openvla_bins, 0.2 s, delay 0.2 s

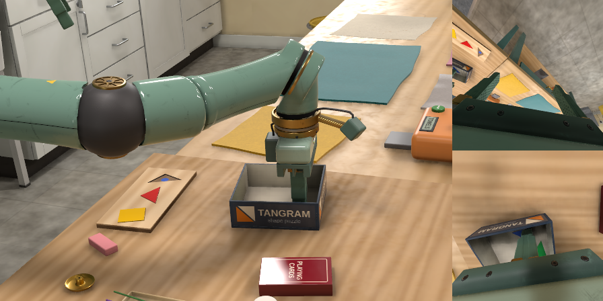R 110 82 1128, 8 91 40, -19 41 -89, 0. L -293 -249 1368, 41 80 44, -23 -38 90, 110. Camera 558, -8 -91 -40

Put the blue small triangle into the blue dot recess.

124 128 131 128 128 128 0 128 128 128 128 128 128 255
